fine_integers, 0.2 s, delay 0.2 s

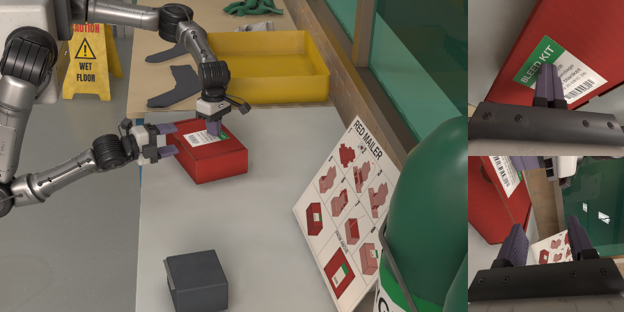R 389 -218 931, 94 35 0, 0 0 100, 55. L 508 -98 889, 0 -1 -100, -69 -72 1, 0. Camera 413 -1868 1827, 8 86 -50, 100 -8 1
38924,-21753,93135,10195,14681,14711,5539,50838,-9770,88924,29088,-11652,2,0

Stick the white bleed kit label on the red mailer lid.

39712,-26012,94827,10188,14685,14711,9389,50124,-9941,88458,29051,-11661,-191,50
